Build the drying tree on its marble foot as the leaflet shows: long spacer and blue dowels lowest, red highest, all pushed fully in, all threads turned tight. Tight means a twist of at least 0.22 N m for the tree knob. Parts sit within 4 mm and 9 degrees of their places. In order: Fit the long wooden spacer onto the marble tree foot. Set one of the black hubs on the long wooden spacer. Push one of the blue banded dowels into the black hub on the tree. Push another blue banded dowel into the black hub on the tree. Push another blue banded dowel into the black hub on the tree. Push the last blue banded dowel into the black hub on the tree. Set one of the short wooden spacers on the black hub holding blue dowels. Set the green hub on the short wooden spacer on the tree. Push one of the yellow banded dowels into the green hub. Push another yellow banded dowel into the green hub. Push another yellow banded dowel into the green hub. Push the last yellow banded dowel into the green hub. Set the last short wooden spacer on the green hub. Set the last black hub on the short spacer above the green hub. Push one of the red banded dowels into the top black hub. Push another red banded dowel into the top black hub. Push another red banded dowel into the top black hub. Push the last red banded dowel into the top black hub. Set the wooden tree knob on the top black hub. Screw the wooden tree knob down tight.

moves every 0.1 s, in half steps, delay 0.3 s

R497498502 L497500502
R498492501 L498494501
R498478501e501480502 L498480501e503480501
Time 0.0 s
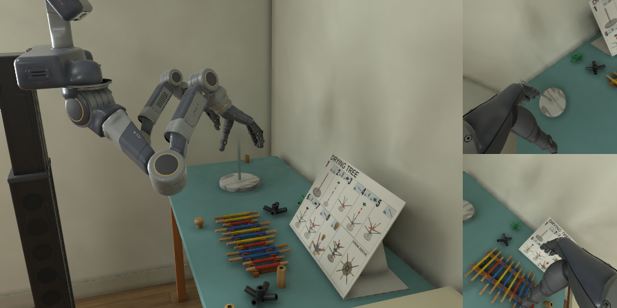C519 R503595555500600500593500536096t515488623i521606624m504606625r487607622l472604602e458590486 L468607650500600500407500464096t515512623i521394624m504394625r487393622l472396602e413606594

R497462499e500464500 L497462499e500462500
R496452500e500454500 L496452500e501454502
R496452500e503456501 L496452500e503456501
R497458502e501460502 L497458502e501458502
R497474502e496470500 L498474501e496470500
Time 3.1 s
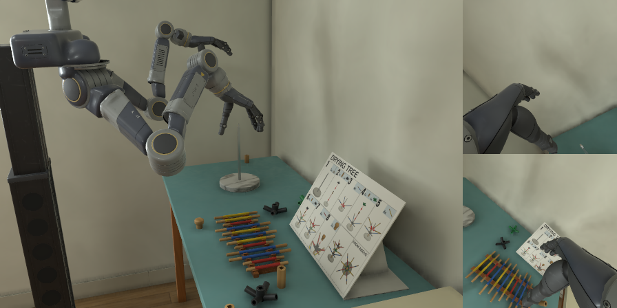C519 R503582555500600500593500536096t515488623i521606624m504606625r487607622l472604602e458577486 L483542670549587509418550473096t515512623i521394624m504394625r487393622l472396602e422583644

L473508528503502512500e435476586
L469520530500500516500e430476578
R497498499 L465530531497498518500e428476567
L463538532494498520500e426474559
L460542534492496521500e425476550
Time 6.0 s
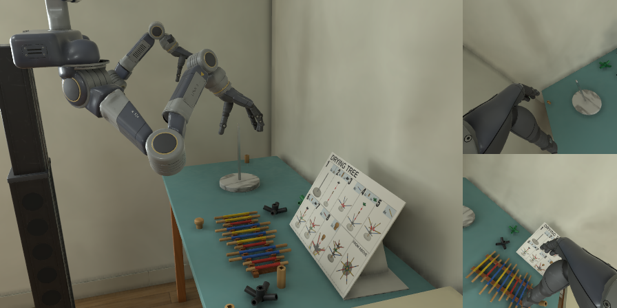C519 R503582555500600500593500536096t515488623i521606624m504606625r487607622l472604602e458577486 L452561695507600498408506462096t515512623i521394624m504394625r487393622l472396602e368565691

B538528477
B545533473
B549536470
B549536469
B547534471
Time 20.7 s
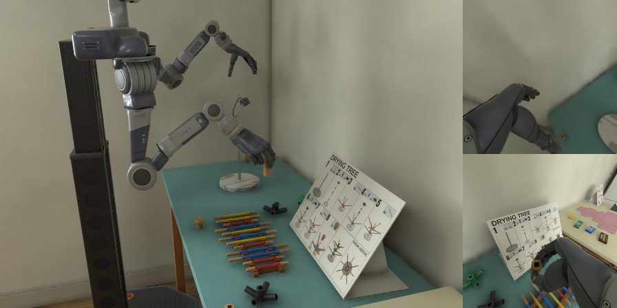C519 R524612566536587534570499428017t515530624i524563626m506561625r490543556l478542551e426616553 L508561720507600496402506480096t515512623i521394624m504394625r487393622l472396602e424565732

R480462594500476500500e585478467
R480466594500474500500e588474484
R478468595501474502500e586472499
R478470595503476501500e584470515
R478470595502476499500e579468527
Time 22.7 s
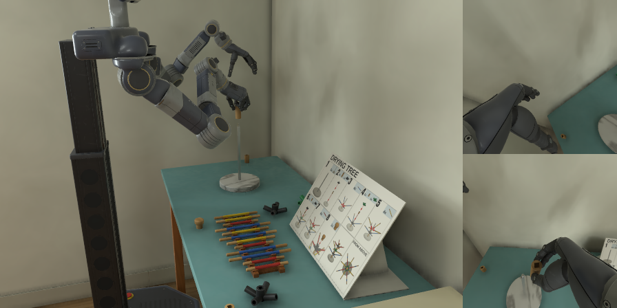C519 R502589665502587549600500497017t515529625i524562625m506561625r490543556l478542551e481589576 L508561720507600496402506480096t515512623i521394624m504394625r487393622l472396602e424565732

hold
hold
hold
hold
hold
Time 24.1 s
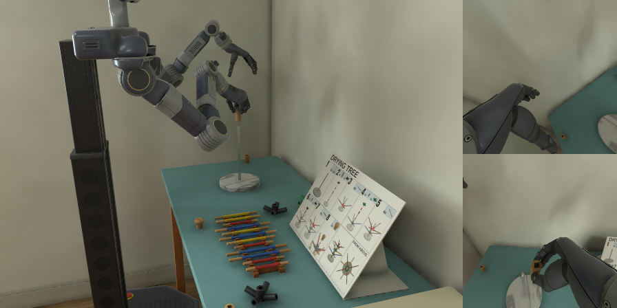C519 R502591664502587549600499497017t515529625i524562625m506561625r490543556l478542551e480591575 L508561720507600496402506480096t515512623i521394624m504394625r487393622l472396602e424565732

R499508522
R498504504500500500500
hold
R500500496
hold
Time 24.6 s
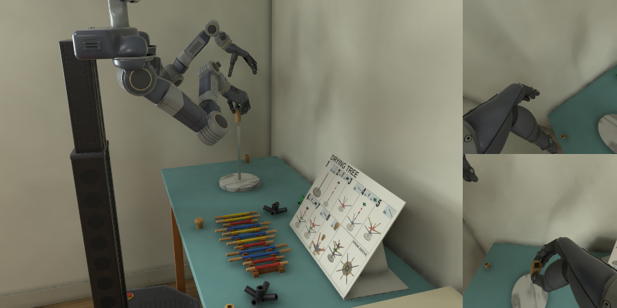C519 R503594673498588547600502499017t515529625i524562625m506561625r490543556l478542551e480588581 L508561720507600496402506480096t515512623i521394624m504394625r487393622l472396602e424565732

hold
hold
hold
R499500498498498501500t503511497
R500502500
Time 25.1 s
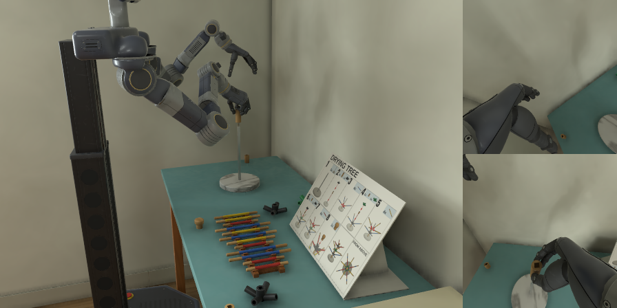C519 R503595673498588547600502500017t515529625i524562625m506561625r490543556l478542551e480589581 L508561720507600496402506480096t515512623i521394624m504394625r487393622l472396602e424565732

R500504500500498500500
R499506498
R498506497
R498504497
R498504497
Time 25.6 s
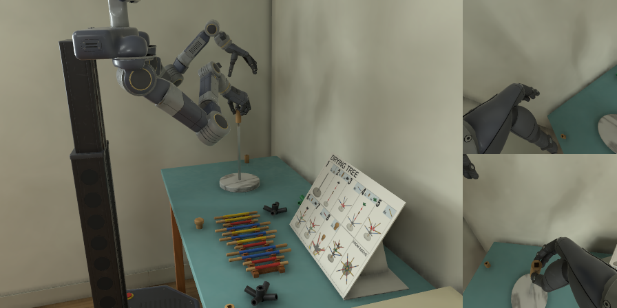C519 R503595674498589546600502501017t516529625i524562625m506561625r490543556l478542551e480588581 L508561720507600496402506480096t515512623i521394624m504394625r487393622l472396602e424565732

R498506497
R498508497e502498496
R498510497
R498510497
R498510497
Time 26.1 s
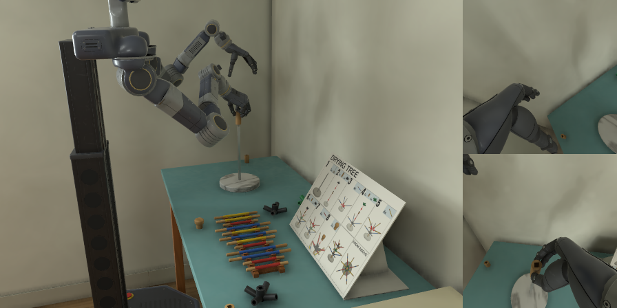C519 R503597674497589546600502501017t516530624i524562625m506561625r490543556l478542551e480589580 L508561720507600496402506480096t515512623i521394624m504394625r487393622l472396602e424565732

R499508498
R499506498
R496506498
R498506497
R498508497
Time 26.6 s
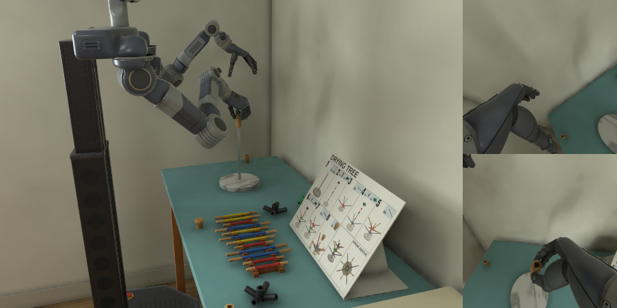C519 R503600673497589546600502501017t516530624i524562625m506561625r490543556l478542551e479590579 L508561720507600496402506480096t515512623i521394624m504394625r487393622l472396602e424565732

R498508497
Rt501510498m500499500
hold
hold
R498522497
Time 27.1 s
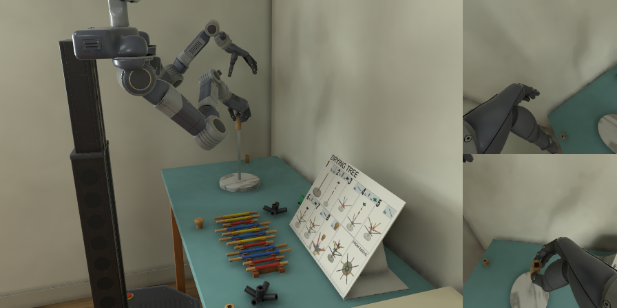C519 R503603673497589546600502501017t516530624i524562625m506561625r490543556l478542551e478591578 L508561720507600496402506480096t515512623i521394624m504394625r487393622l472396602e424565732

R498548497
R498568497
R498580497502498499500e479528477
R498588497e478526476
R499588498
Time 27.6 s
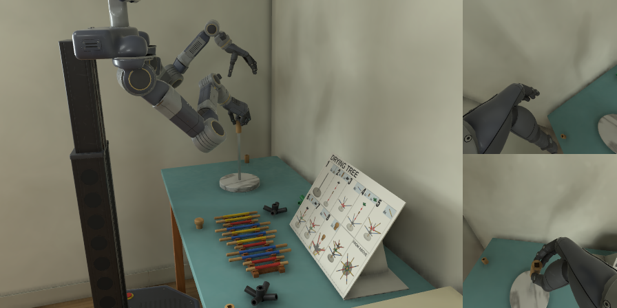C519 R503608673497589546600502501017t515530625i524562625m506561625r490543556l478542551e477594577 L508561720507600496402506480096t515512623i521394624m504394625r487393622l472396602e424565732

R498588497501500497500
R498590497
R498590497
R496588498e484512496
R496582498e490508499
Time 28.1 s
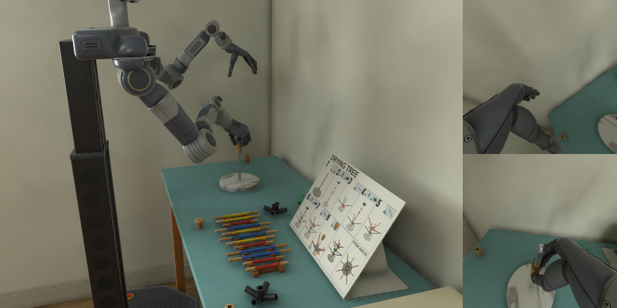C519 R503631673498589546600501502017t515529625i524562625m506561625r490543556l478542551e470601572 L508561720507600496402506480096t515512623i521394624m504394625r487393622l472396602e424565732

R499572498e490506503
R498558497501498497500e491504505
R498542497
R498526497
R499514498
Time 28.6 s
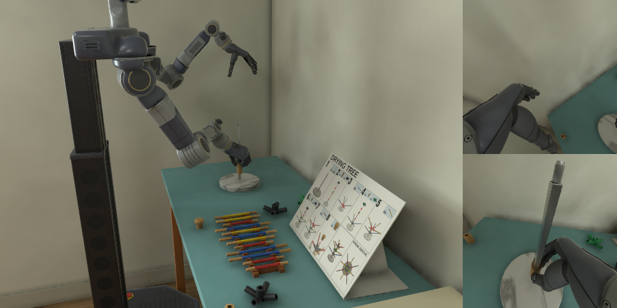C519 R503653673498589546600501502017t515530625i524562625m506561625r490543556l478542551e465605571 L508561720507600496402506480096t515512623i521394624m504394625r487393622l472396602e424565732

hold
hold
hold
R499500498500500500500
hold
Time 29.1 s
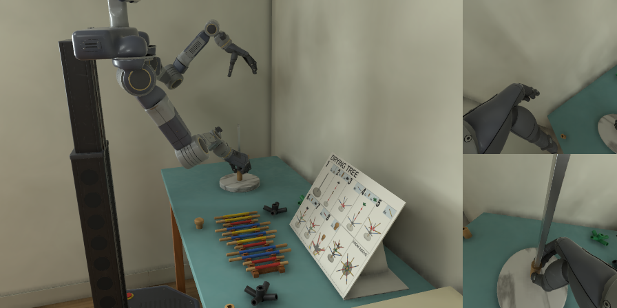C519 R503661673499588547600500503017t515530625i524563625m506561625r490543556l478542551e464605571 L508561720507600496402506480096t515512623i521394624m504394625r487393622l472396602e424565732

R499500498
hold
R499498498
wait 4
Rt501505499i499496499m500499500
Rt500499500i500501500m500501500
Rt500498500i500502500m500502500
Rt500497500i500503500m500503500
Rt500497500i500504500m500504500
Rt500493500i500508500m500509500r500499502l500499502
Rt500491499i500509500m500511500r500499504l500499503
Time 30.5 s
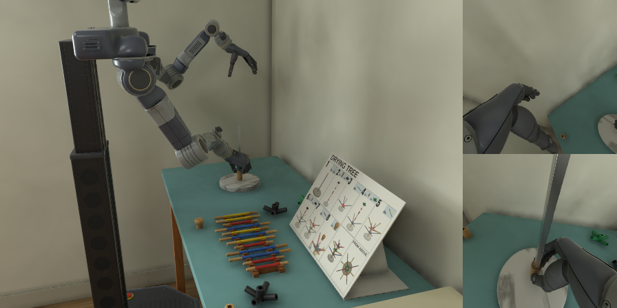C519 R503661673499588547600500503021t515527625i524564625m506562625r490543556l478542551e464605571 L508561720507600496402506480096t515512623i521394624m504394625r487393622l472396602e424565732

Ri500507500m500509500r500497505l501498505
Rt500497500r500499506l500499503
hold
Rr500501503l500500502
Rr500500502
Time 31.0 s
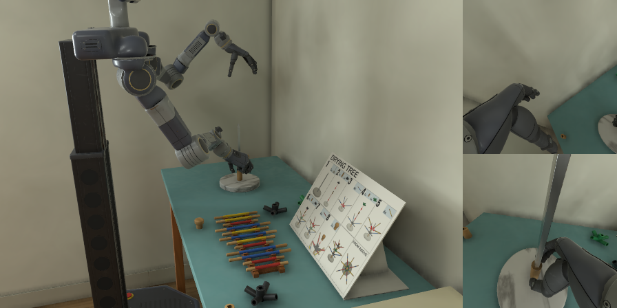C519 R503661674499588547600500503040t515519624i524574625m506574625r490541560l478541554e464605571 L508561720507600496402506480096t515512623i521394624m504394625r487393622l472396602e424565732

R497484488r500500502
R500462472l501500501
R507448454501506502500l501500501
R515446437503514501500
R523450425503520501500l500499501e475516455
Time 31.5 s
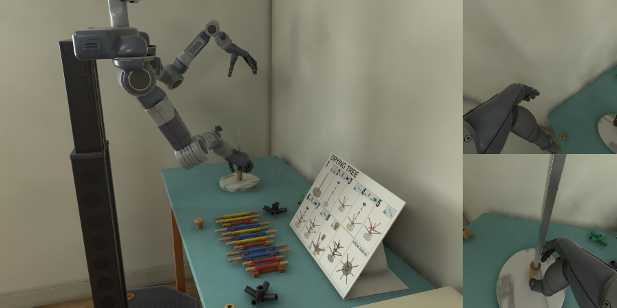C519 R503659672499588547600500503042t515518625i524575625m506576625r490540565l478540558e463606570 L508561720507600496402506480096t515512623i521394624m504394625r487393622l472396602e424565732

R529456417503522501500e471514457
R534462414502524499500
R535468411502526499500
R534470409501528502500
R531472409501528502500
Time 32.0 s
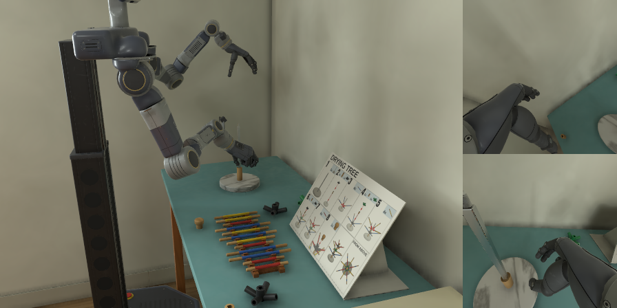C519 R509645653506587549599501488042t515518625i524575625m506576625r490541566l478539559e457610558 L508561720507600496402506481096t515512623i521394624m504394625r487393622l472396602e424565732

R530476407502528499500
R527482406502528499500e453510489
R526492405500528500500
R526506405499528498500
R524522408499528498500
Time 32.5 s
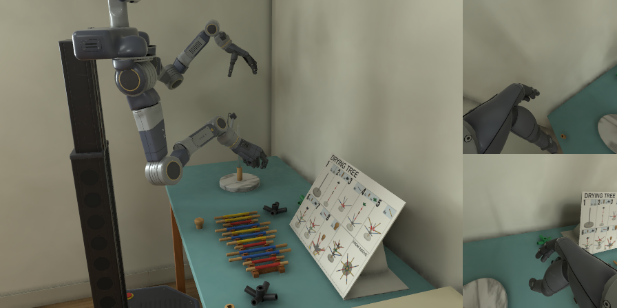C519 R519638629518586547593501463042t515518625i524575625m506576625r490541566l478539559e443614552 L508561720507600496402506480096t515512623i521394624m504394625r487393622l472396602e424565732

R525538414499528498500
R525552426499526498500
R525562441500522500500
R521562461500518500500
R517556485497514499500
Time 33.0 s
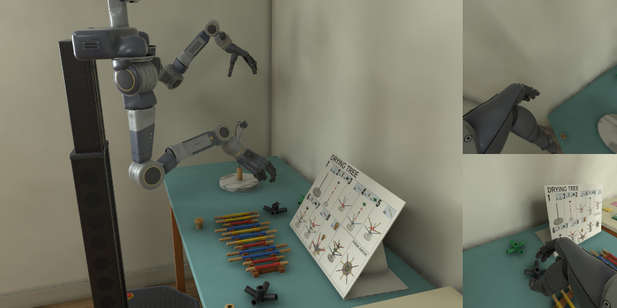C519 R526642607529586541581501442042t515518625i524575625m506576625r490541566l478539559e428616553 L508561720507600496402506480096t515512623i521394624m504394625r487393622l472396602e424565732

R509538499497508499500
R503516501
hold
hold
hold
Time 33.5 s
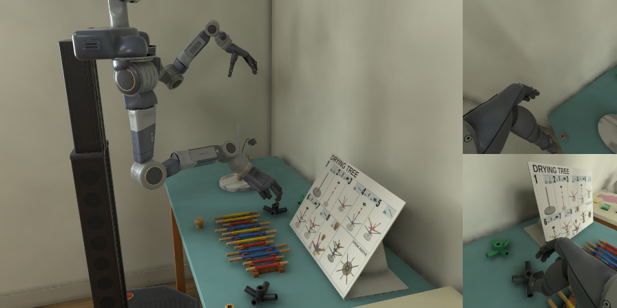C519 R532658598535587535572500430042t515518625i524575625m506576625r490541566l478539559e430616553 L508561720507600496402506480096t515512623i521394624m504394625r487393622l472396602e424565732

hold
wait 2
R502520503
R506540510502500499500
R509544511
R510540508e537494487
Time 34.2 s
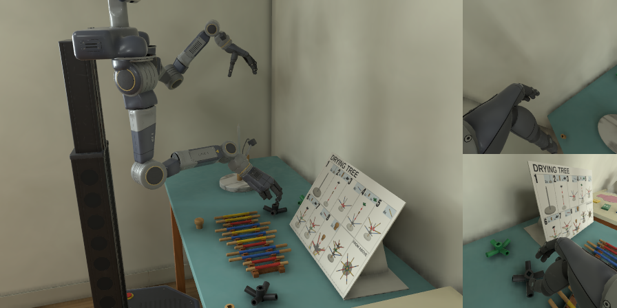C519 R532658598535587535572500430042t515518625i524575625m506576625r490541566l478539559e430616553 L508561720507600496402506480096t515512623i521394624m504394625r487393622l472396602e424565732

R509534506e536494490
R508528505
R502516503
hold
hold
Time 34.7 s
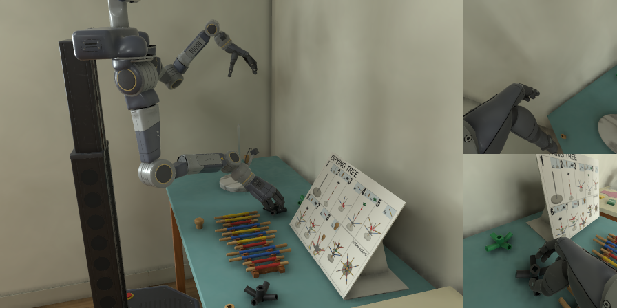C519 R534668601535586536572500430042t515518625i524575625m506576625r490541566l478539559e438615551 L508561720507600496402506480096t515512623i521394624m504394625r487393622l472396602e424565732

Rt500505500i500496500m500496500
Rt500506500i500495500m500495500
Rt500506500i500495500m500495500
Rt500505500i500495500m500495500
Rt500505500i500495500m500495500
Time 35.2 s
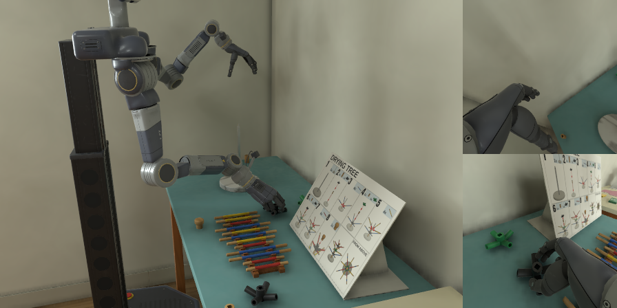C519 R535671602535586536572500430041t515519625i524575625m506575625r490541566l478539559e439615551 L508561720507600496402506480096t515512623i521394624m504394625r487393622l472396602e424565732

Rt500505500i500495500m500495500
Rt500506500i500495500m500495500
Rt500505500i500495500m500495500
Rt500501499i500494500m500498500
Rt500505498i499498499m500499499
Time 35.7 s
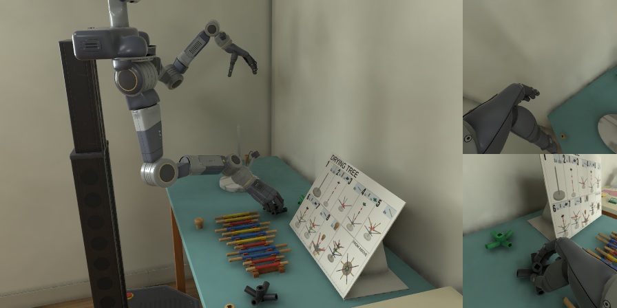C519 R535671602535586536572500430025t515527625i524567625m506567625r490541566l478539559e439615551 L508561720507600496402506480096t515512623i521394624m504394625r487393622l472396602e424565732

Rt501510497i499497498m500498498r500500498l501500499
Rt501515496i499496498m500496498r500500497l501500497
R499498498t501513497
R499492498t501511497m500495498r500500497l501500497
R499482498i499494498r500500497
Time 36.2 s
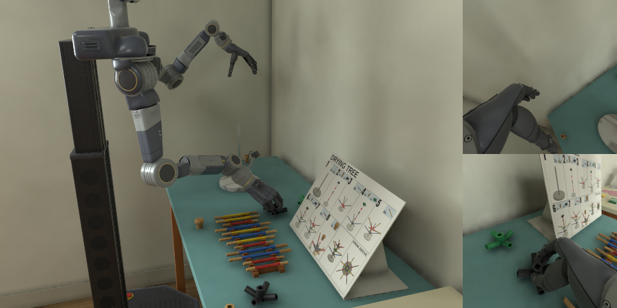C519 R535671602535586536572500430019t515529624i524563626m506564625r490541566l478539559e439615551 L508561720507600496402506480096t515512623i521394624m504394625r487393622l472396602e424565732

R499470498l500501498
R499460498r500500497l500500498
R497456499
R497460499r500501497l500501498
R499476498
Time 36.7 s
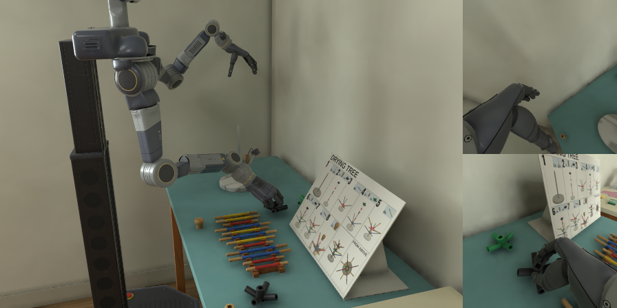C519 R535668602535586536572500430017t515531624i524563625m507564625r490540561l479539555e439615551 L508561720507600496402506480096t515512623i521394624m504394625r487393622l472396602e424565732

hold
Rr500501498l500501499
hold
hold
R490466511500496500500t502511497r499501499
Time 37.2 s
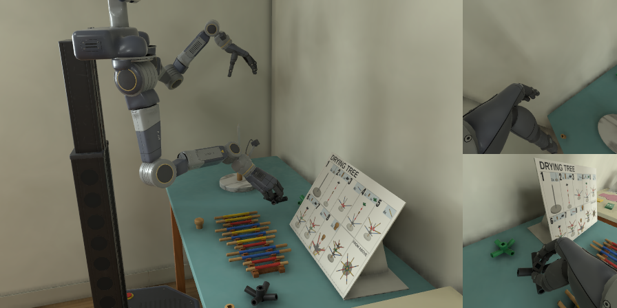C519 R535659602535587536572500430017t515531624i524563625m507564625r490541557l478541552e438615551 L508561720507600496402506480096t515512623i521394624m504394625r487393622l472396602e424565732

R482434525500490500500
R477418535500480500500
R474416542500472500500e510498494
R471414545500466500500e520496490
R473416544500464500500
R475420543500464500500
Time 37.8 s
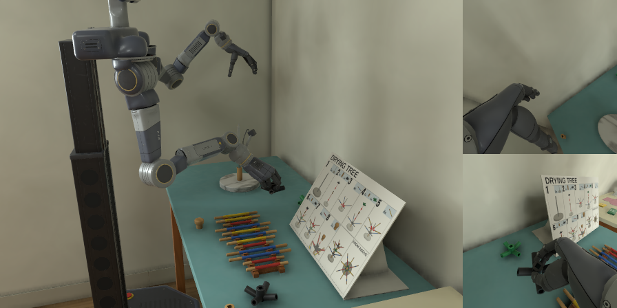C519 R532648607532587539577500436017t516531624i524563625m507564625r490543556l478541551e437615551 L508561720507600496402506480096t515512623i521394624m504394625r487393622l472396602e424565732

R476422545499464498500
R478424544499464498500
R478426544498464501500e568476489
R479428543498464501500e576470491
R480430545500464500500e575466496
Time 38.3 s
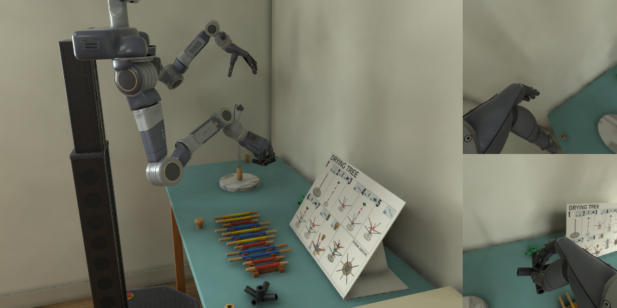C519 R525626620519587546593499464017t516531624i524563625m507564625r490543556l478541551e445613549 L508561720507600496402506480096t515512623i521394624m504394625r487393622l472396602e424565732

R481430546500464500500
R482432548500464500500
R482434551500464500500
R479434555500464500500
R477438558500464500500
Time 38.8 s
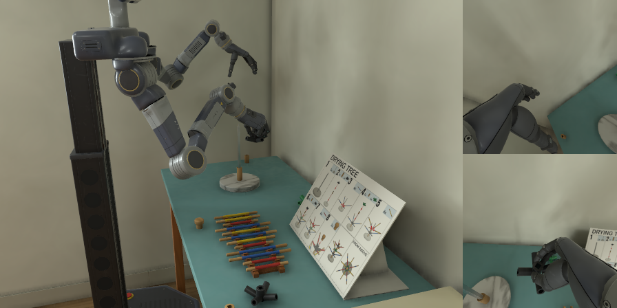C519 R519607633502588548600499498017t516531624i524563625m507564625r490543556l478541551e464605548 L508561720507600496402506480096t515512623i521394624m504394625r487393622l472396602e424565732

R476444564500464500500e555448532
R472456573500464500500e547450539
R469468580500464500500e536458548
R467490584502466499500e521472550
R467512581502468499500e509482546
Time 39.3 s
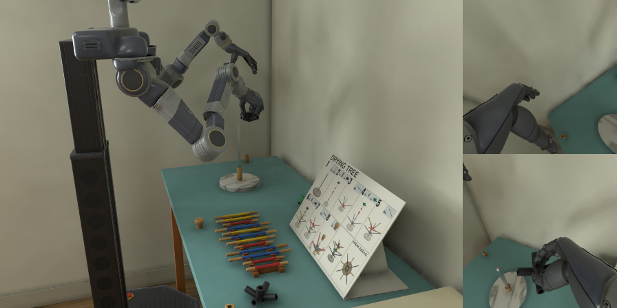C519 R513590650486588545595499532017t516531624i524563625m507564625r490543556l478541551e481592555 L508561720507600496402506480096t515512623i521394624m504394625r487393622l472396602e424565732

R472532562500474500500
R480544540500480500500
R490546518502488499500
R497536502
R500520496
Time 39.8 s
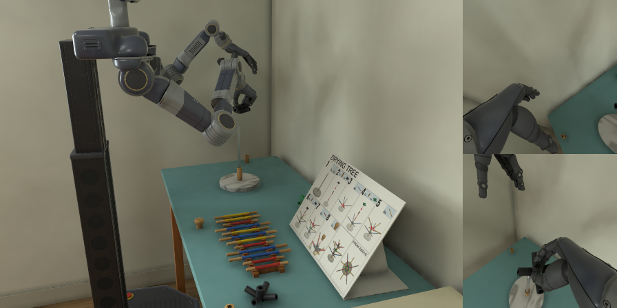C519 R504589671473588538581500559017t516531624i524563625m507564625r490543556l478541551e487585568 L508561720507600496402506480096t515512623i521394624m504394625r487393622l472396602e424565732

R498506497500500500500
hold
hold
hold
hold
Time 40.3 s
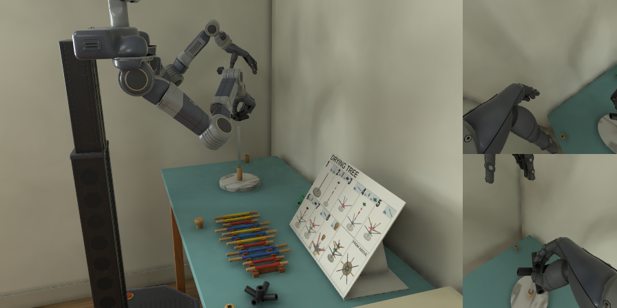C519 R503597674471588537577499563017t516531624i524563625m507564625r490543556l478541551e484588568 L508561720507600496402506480096t515512623i521394624m504394625r487393622l472396602e424565732

hold
R498502497500498500500
R499506498501496502500
R499508498503496501500
R499506498
R499506498
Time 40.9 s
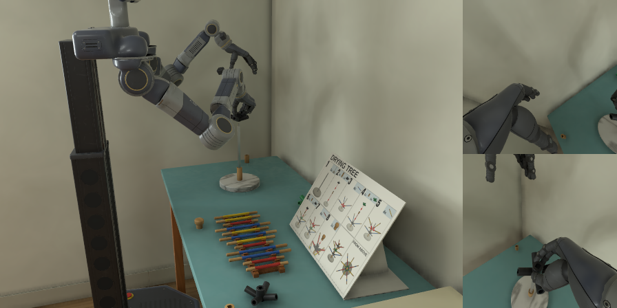C519 R503598674470588536576499564017t516531624i524563625m507564625r490543556l478541551e484588568 L508561720507600496402506480096t515512623i521394624m504394625r487393622l472396602e424565732

R498506497
R496506498
R498506497
R499506498
R499506498
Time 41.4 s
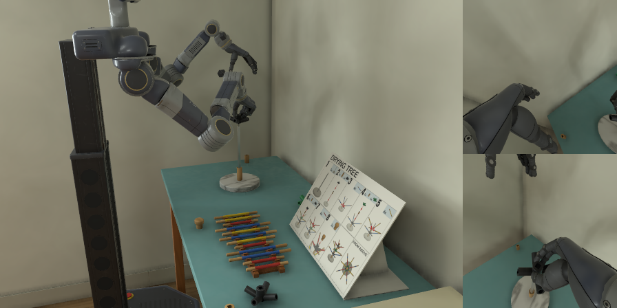C519 R503600674470588537576499565017t516531624i524563625m507564625r490543556l478541551e483589567 L508561720507600496402506480096t515512623i521394624m504394625r487393622l472396602e424565732

R496508498
R498510497
R498508497
R498508497t500511497m499495499
R499506498
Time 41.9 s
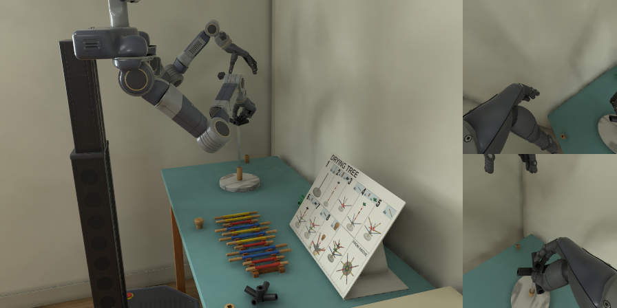C519 R503602674470588537576499565017t516531624i524563625m507564625r490543556l478541551e482590567 L508561720507600496402506480096t515512623i521394624m504394625r487393622l472396602e424565732

R499506498
R496506498
R498508497
R499508498
hold
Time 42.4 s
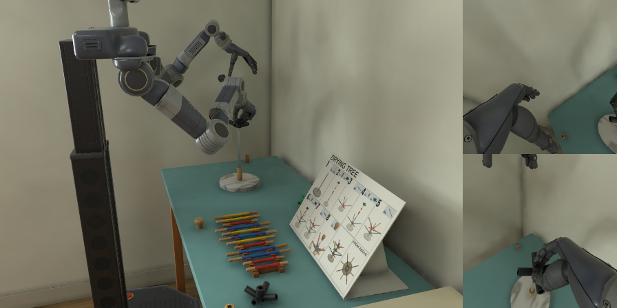C519 R503605674470588537576499565017t515531624i524563625m506564625r490543556l478541551e482591567 L508561720507600496402506480096t515512623i521394624m504394625r487393622l472396602e424565732

R498500497
hold
hold
R498520497
R498542497e490512492
